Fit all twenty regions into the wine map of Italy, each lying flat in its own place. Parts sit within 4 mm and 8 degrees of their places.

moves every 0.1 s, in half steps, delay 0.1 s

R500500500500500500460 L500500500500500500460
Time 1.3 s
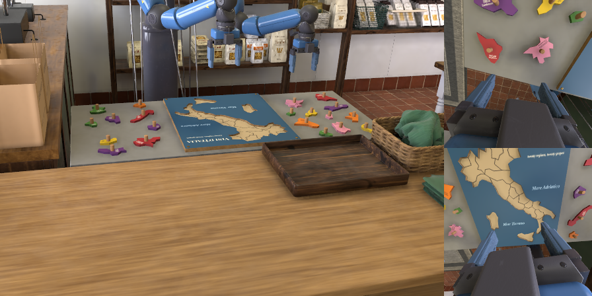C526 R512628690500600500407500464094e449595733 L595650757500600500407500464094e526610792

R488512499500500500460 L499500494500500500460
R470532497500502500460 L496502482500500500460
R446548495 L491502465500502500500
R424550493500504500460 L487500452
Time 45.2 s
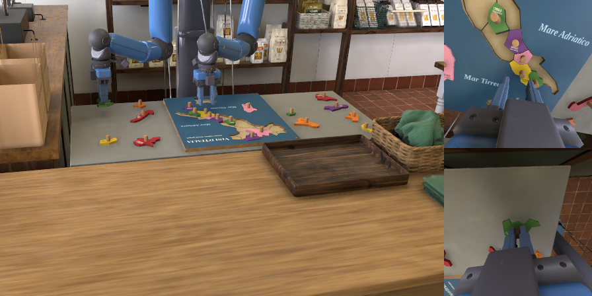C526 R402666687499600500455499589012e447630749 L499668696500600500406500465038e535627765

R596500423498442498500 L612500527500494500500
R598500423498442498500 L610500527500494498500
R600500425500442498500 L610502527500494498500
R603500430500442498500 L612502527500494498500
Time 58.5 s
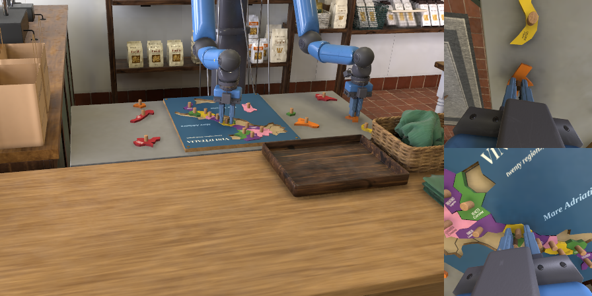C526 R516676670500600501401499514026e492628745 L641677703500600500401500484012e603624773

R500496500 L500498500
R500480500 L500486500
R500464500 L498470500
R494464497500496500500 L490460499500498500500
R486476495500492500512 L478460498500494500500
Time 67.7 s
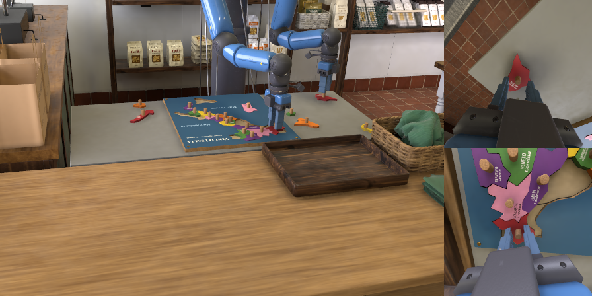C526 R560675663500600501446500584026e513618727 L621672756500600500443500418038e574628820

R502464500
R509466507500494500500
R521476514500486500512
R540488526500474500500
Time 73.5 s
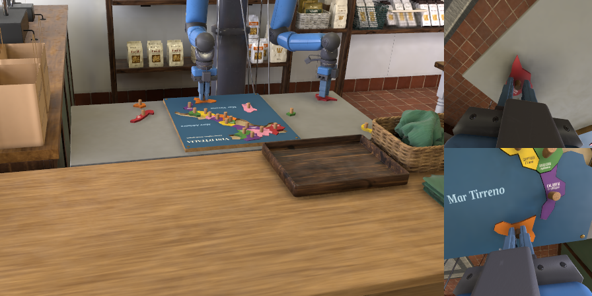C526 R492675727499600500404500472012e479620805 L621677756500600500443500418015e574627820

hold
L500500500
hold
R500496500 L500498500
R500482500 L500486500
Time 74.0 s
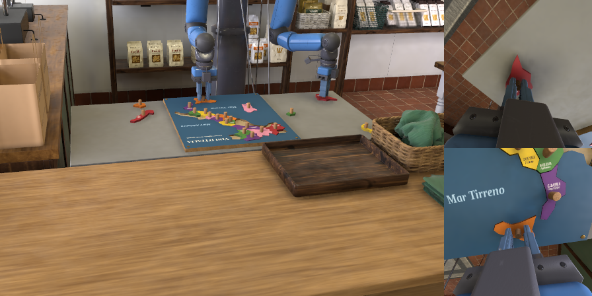C526 R492675727499600500404500472026e479620805 L621677756500600500443500418012e574627820

R500466500 L498472498
R497466490 L493462491
R492476475500498500512 L481458484500502500500
R488488455500496500500 L465466468
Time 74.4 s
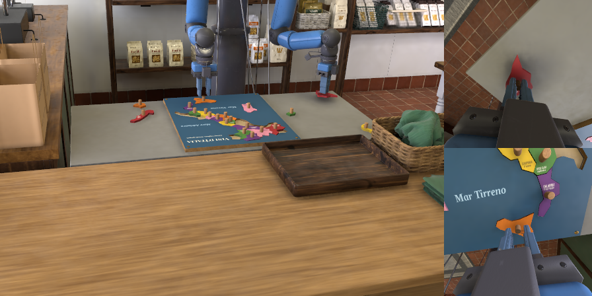C526 R492670726499600500404499472026e480621804 L620672756500600500443500418012e575628820

R482498432500496500500 L450476451500502500500
R475500405500494500500 L430486433500504500500
R467500386502492500500 L413496419500504502500
R462500378500492500500 L406500413500504502500
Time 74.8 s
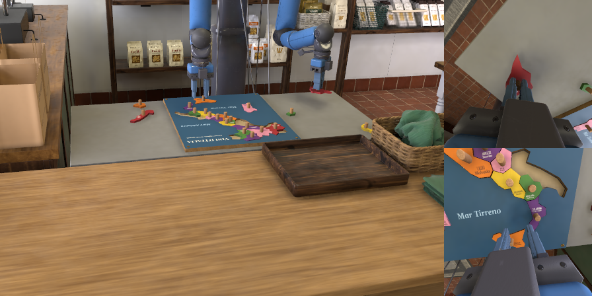C526 R488668711500600500405500469038e485627789 L609666746501600500442501419012e581629817

R460500376500492502500 L404500412500504502500
R457500379500492502500 L404500412500504502500
R453498383498492500500 L404500412500506502500
R447498384498492500500 L404500412
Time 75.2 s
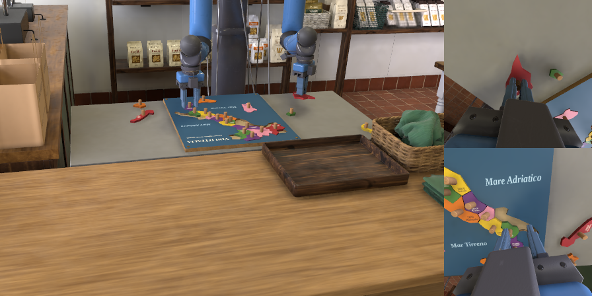C526 R480668684500600501407500463038e486630761 L589666727501600501439501421012e587630803

R438498390498492502500 L404498412498504502500
R423500406500492502500 L404498412498504502500
R406500431500492500500 L406500413500504502500
R401500488498492500500 L406500413500506502500
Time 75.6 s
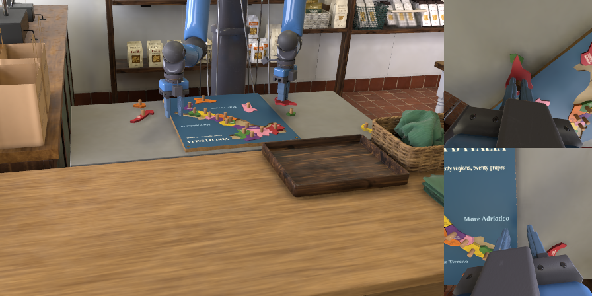C526 R466668661499600501410500457038e481626737 L568666708501600500436501423012e583628783

R403500549498492502500 L404498412
R419500591498492502500 L404498414498504502500
R437500608498492500500 L408496417498504502500
R456508602500494500500 L421498426498504502500
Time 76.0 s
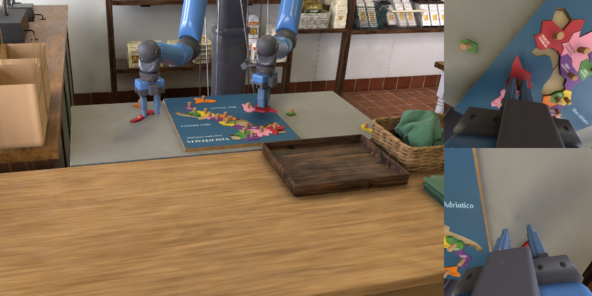C526 R445668667500600500412500452038e476626739 L547666688500600501434501425012e573620763

R470518585502494502500 L436500438498504502500
R480518560 L454504455
R488512539 L471506471
R496506520500498500500 L487506485
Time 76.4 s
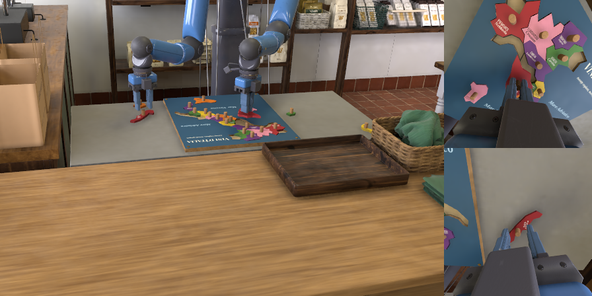C526 R437671685500600500415500448038e479629752 L533667675500600500432500427012e564609749

hold
hold
L500498500500502500500
R500500500 L500498500
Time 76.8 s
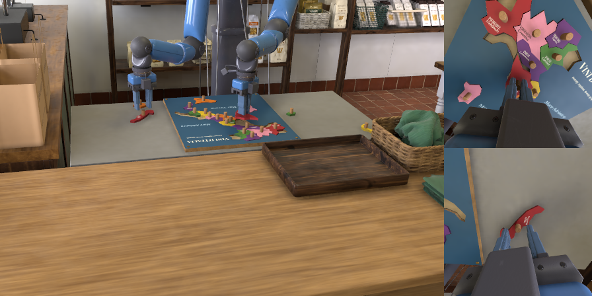C526 R437672688500600500415500447038e480629753 L531667673500600500432500427012e563607747

hold
R500502500500500500491 L500504500
R500510500 L500516500
R500520502 L500528500500498500500
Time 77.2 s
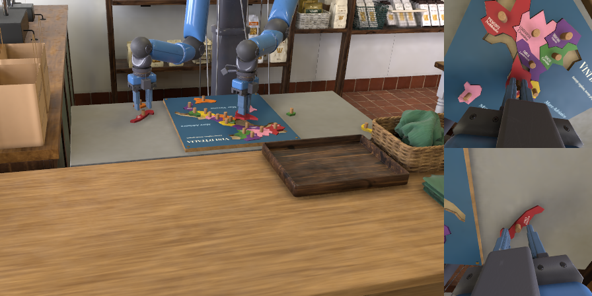C526 R437672688500600500415500447038e479629753 L531668673500600500431500427012e563607747

R500522502 L502530500
R500518500 L500526500
R500512500 L500518500498502500500
R502508500500500500472 L498512500500502500514
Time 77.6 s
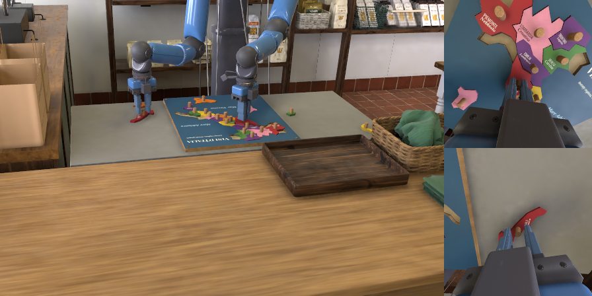C526 R436676688500600500415500447029e480629754 L531674673500600500432500427012e563607746

L498506500500502500500
R500500500
hold
hold
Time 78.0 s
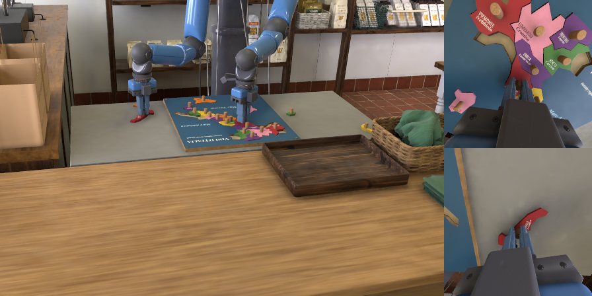C526 R437677688500600500415500447012e480629754 L531675673500600500431500428021e563606746

hold
R500498500 L500496502
R500486502 L500480502
R500472502500502500500 L502464500
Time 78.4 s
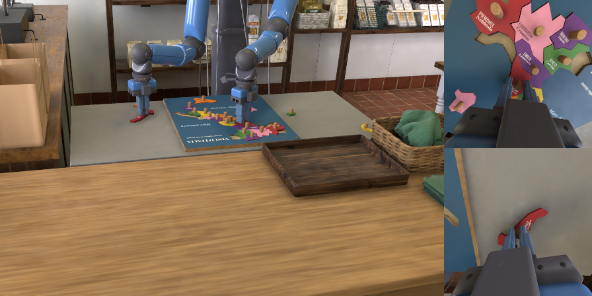C526 R437677688500600500415500447012e480629754 L531675673500600500431500428026e563606746

R506462501500506500500 L508466505
R514458499500514500500 L517478512500500500512
R528464499500524500500 L530488521
R540474500500536500500 L543496528
